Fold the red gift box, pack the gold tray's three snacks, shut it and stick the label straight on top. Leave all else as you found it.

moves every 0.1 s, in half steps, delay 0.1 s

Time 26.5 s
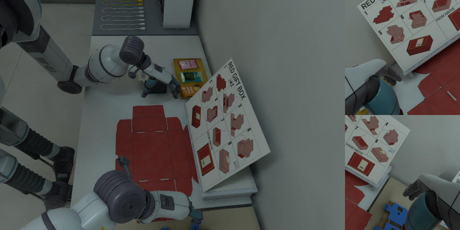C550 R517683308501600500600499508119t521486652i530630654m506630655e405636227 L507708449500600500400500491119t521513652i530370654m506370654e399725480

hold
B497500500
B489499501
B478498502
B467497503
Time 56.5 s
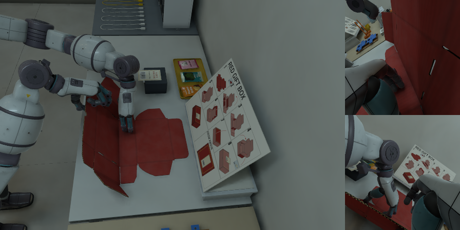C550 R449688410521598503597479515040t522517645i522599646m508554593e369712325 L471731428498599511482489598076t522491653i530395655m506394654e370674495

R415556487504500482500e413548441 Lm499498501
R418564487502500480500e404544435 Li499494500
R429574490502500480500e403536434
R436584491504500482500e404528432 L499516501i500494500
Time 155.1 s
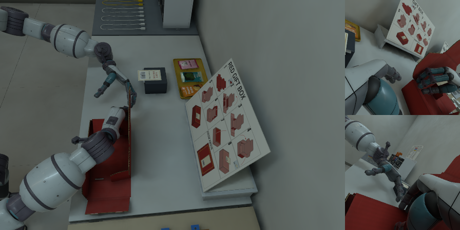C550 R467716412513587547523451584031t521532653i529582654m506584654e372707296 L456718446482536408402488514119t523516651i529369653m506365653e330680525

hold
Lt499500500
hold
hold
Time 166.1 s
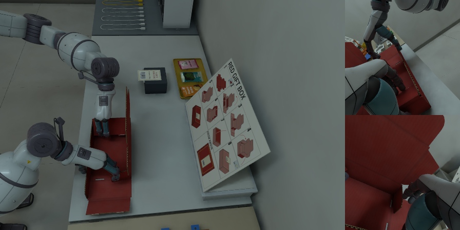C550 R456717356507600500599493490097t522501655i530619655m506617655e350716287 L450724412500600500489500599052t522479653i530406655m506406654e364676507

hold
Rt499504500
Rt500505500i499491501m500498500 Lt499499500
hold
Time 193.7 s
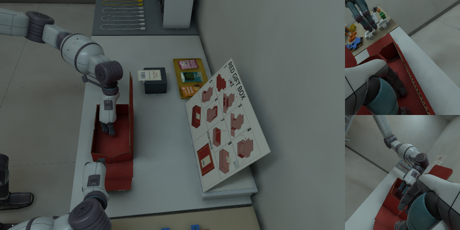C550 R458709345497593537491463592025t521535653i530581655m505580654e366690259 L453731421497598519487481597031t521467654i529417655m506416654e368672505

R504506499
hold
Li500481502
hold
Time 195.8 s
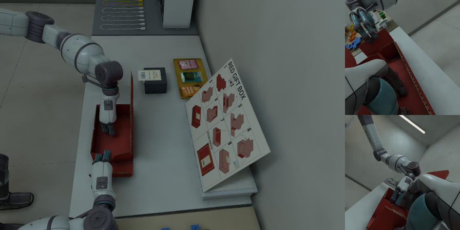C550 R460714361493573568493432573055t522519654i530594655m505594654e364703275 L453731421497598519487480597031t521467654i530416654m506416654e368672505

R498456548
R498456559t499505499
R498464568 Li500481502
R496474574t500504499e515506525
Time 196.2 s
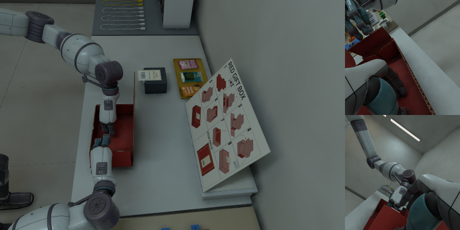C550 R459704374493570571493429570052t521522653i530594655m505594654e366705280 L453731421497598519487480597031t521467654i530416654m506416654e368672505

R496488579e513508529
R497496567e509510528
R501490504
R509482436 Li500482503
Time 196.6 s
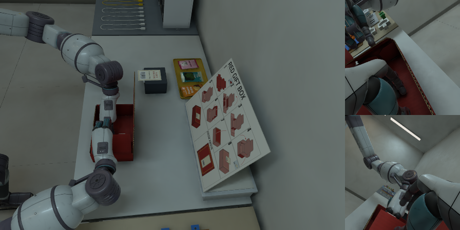C550 R457701385493570571493429570050t521524653i530594655m505594654e368706284 L453731421497598519487481597031t521467654i530416654m506416654e368672505

R512486401497500500500t500500501
R512500398494500500500
R512508401494500500500t501499501
R510514401492500500500t500499500e491472446
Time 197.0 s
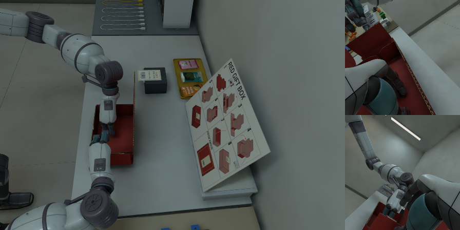C550 R459699366494572569493431572051t521523653i530594655m505594654e367702276 L453731421497598519487480597031t521467654i530417655m506416654e368672505

R510516401489500500500e493468446
R510524404489498500500t500499500e494472455
R508544416489498500500e494480466
R509564433486500500500
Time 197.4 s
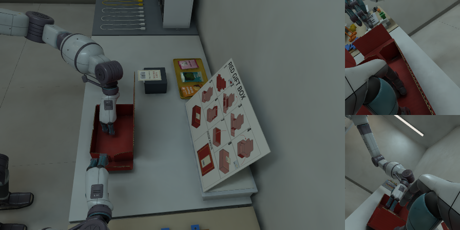C550 R461705342494577563492437577052t521522653i530594655m505594654e364696264 L453731421497598519487481597031t521467654i530416655m506416654e368672505

R505584469489500500500 Li501482502
R502588507
R499556547504500501500
R497514572513500501500
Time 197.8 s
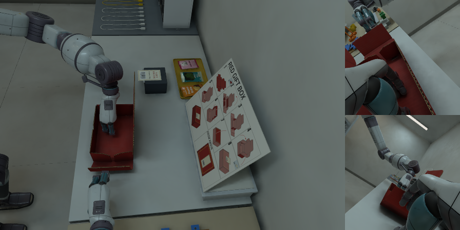C550 R461720342494579561492439579052t521522653i530594655m505594654e363699267 L453731421497598519487480597031t521467654i530417655m506416654e368672505

R496492576516500501500 Li500481502
R496486571516500501500
R497484567514500503500e501518531
R498486565511500503500e500514528
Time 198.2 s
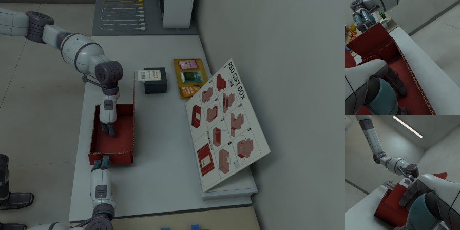C550 R459717357493572569493431572052t521522653i530594655m505594654e363704274 L453731421497598519487481597031t521467654i530416655m506416654e368672505

R497490564 Li500482502
R497492564
R497496558499500499500 Li499481502
R498502551496502499500
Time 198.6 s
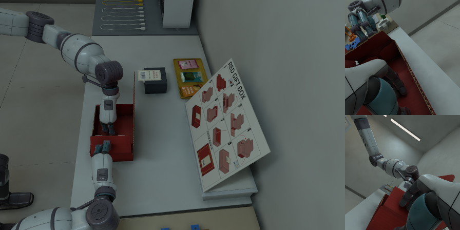C550 R458714371492570571493428570052t521522653i530594655m505594654e363706280 L453731421497598519487480597031t521467654i530416655m506416654e368672505

R499508541487502499500
R500510528477500498500
R502510518472500498500m500501501
R502512510469500498500
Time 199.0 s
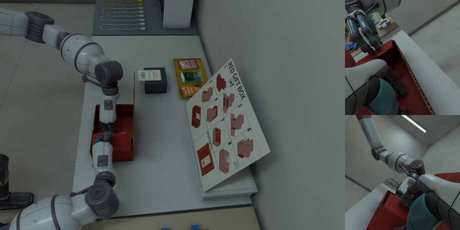C550 R457716379494580560492440580052t521522653i530594655m505593654e367705281 L453731421497598519487480597031t521467654i530416655m506416654e368672505

R503512503467500496500m501502501
R504514496469500498500
R504512496467500499500
R503512500467500499500m500498500 Li500482502
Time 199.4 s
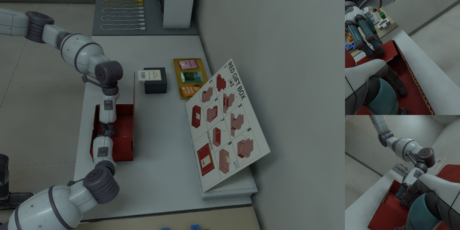C550 R457719378496592539491461592053t521522654i530595655m506597655e372699277 L453731421497598519487480597031t521467654i529416655m506416654e368672505

R500512511467498496500
R500514523469498498500e537472505
R500512528469500498500
R502510527472500498500m500498499 Li501481502
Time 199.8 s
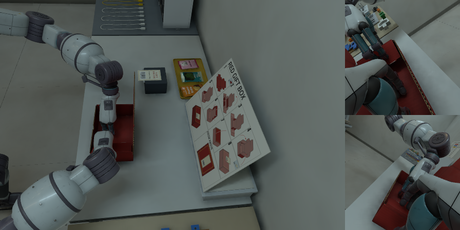C550 R457721380498598519490481598053t521522654i530595655m506595655e378694277 L453731421497598519487480597031t521467654i530416655m506416654e368672505

R500512523474500498500
R502512518477500498500
R502510510487500499500
Rm499500500
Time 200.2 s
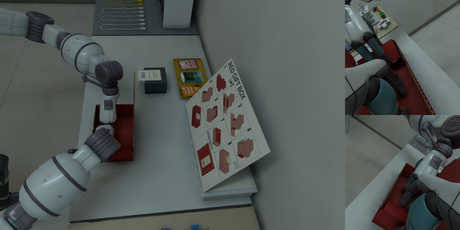C550 R457723384500600500490500600053t521521654i530595655m506594654e384691281 L453731421497598519487481597031t521467654i530416655m506416654e368672505

R503504500
hold
Rt500506499i500496499m500499500 Li500482502
R507512496t500507499i500495499
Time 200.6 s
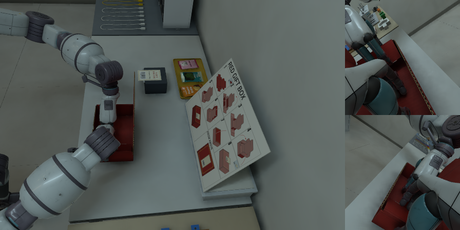C550 R457723384500600500490500600053t521521654i530595655m505594654e385691282 L453731421497598519487480597031t521467654i530416655m506416654e368672505

R510520493
R508522491t500506499m500498500
R506520491t500505499i500497500
R506520491t500504500i500497500m500498500
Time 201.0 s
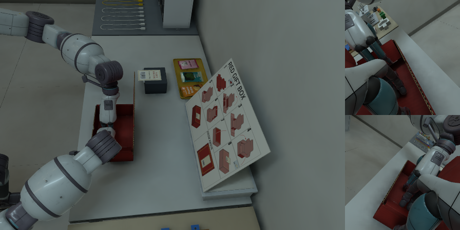C550 R458726382500600501490499600043t521528652i530590654m505592654e384691281 L453731421497598519487481597031t521467654i530416655m506416654e368672505

R504518493t500502500
R504516493t500502500i500498500m500498500 Li499482502
R504514493t500502500i500498500m500498500
R503512491t500502500
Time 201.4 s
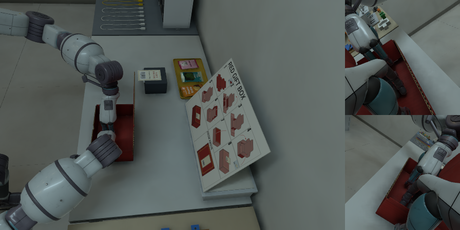C550 R458729381500600501490499600038t522531652i530588654m505590654e383692281 L453731421497598519487481597031t521467654i530416655m506416654e368672505

R503510491t500502500i500497500m500498500
R504510493499500501500t500502500 Li500483502
hold
hold
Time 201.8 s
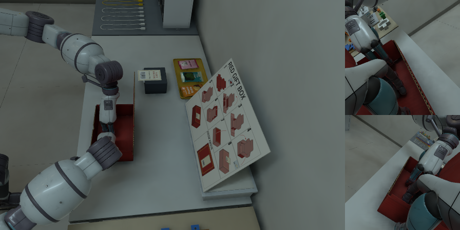C550 R458730380500600501490499600035t522533652i530588654m505589654e383692280 L453731421497598519487481597031t521467654i529416655m506416654e368672505

hold
R503502500500500500500 L503502500500500500500
hold
Rt500502500i500497500m500498500
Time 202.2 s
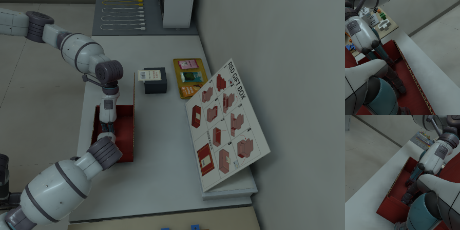C550 R458730380500600501490499600034t522533653i530586654m506588654e383692280 L453730421497598518488482598035t521467654i530407656m506416654e368672505

Rt500504499i500497500m500497500 Li500494500
Rt500505499i500496500 Li500497500
R501504499t500507499i500495500m500497500 L500516500503500500500i501500500
R499506496t500508499i500495499 L497528500506500500500i501502500
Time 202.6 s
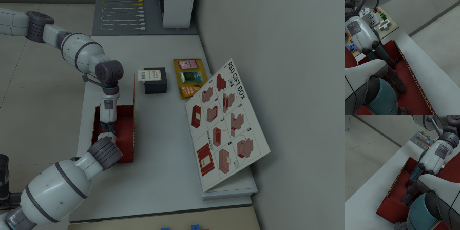C550 R458730380500600501490499600032t522533653i530585655m506586654e383692280 L454730420497598518488481597036t521468654i530406656m506416654e368672505

R498508493497500500500t501509498i500494498m500497499 L499516501i500503500
Rt501509498i500492498m500495499 L504478504504498501500i500504500
Rt501508498i500491498 L514446500497496497500i500505500
Rt501508498 L522436483483492495500i500506499
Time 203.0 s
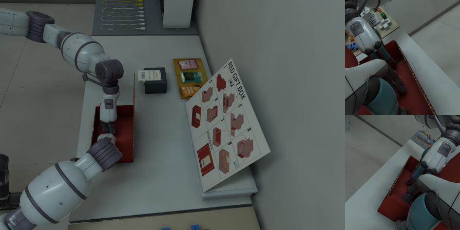C550 R458730379500600499490501600026t522537652i530583654m505584654e382692280 L455725420498598518486482597034t521468654i530411655m506416654e369670506

Rt501510498i499491498m501496499 L522456471473490493500i500505499
Rt501511498m501495499 L522472469469490492500
Rt501512497i499490498 L524478470467490493500i500502500
Rt502513497i500489498m500494499 L524480470467488493500
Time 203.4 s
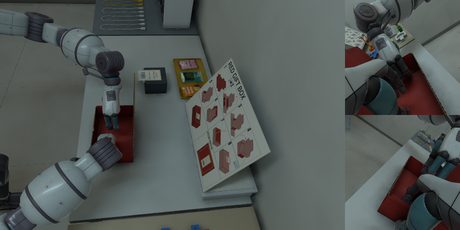C550 R458730379500600499490501600024t522538652i530582654m506583654e382692280 L460717413502600496478504597031t521468654i530416655m506416654e366674506

Rt502514496i500489497m500494498 L524478470466488492500e480526498
Rt502516496i500488497m500494498 L522480469466488492500
L522484460467488491500
Rt502517495i500487496m500494497 L522494443469488492500
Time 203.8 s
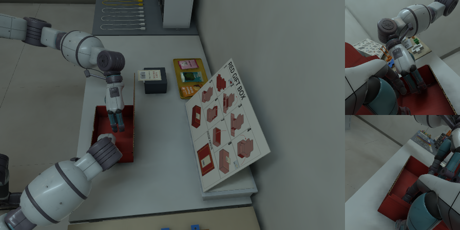C550 R458731379500600499490501600021t522540652i530581654m506581654e382692280 L466712405509596473471529591031t521467654i530416655m506416654e362680504

Rt502517495i500486496m500493498 L520504428472490492500
R500502500 L517516413477492492500
Rt502518495i499485496m500493498 L510518423484494493500
Rt502519494i499485495m500493497 L502512458
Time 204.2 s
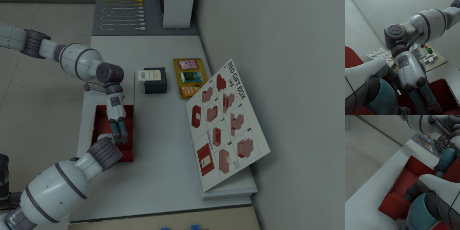C550 R458731379500600499490501600017t522542652i530579654m506579654e382692280 L470713388516589458467545583031t521467654i530416655m506416654e362690494

hold
Rt502519493i500483494m500491497
hold
Rt502520493i499482494
